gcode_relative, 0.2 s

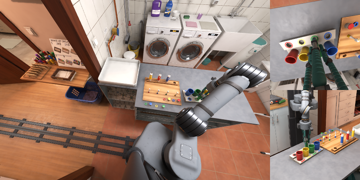R 633 -84 99, 0 0 -100, -87 49 0, 32. Base. Camera -5 207 840, 41 29 -87, 57 -82 0

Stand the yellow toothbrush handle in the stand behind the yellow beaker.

G91 G1 X-0.6 Y0.8 Z23.1
